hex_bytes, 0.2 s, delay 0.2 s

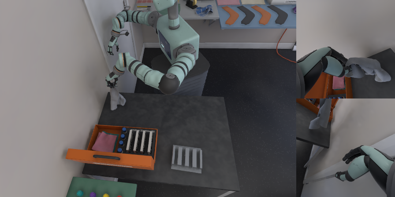R -309 789 1019, 0 100 0, -67 0 -74, 36, tips 13 15 104, 18 64 105, 4 64 105. L -266 756 666, 0 100 0, 96 0 27, 0, tips 14 -36 103, 18 -47 105, 3 -46 105. Base. Camera 1010, -6 80 59, 100 8 0

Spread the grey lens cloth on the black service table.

8008008008008008008E480080080080080080080080080083380F6A6800800782FFF800800800800800800800800800800800800
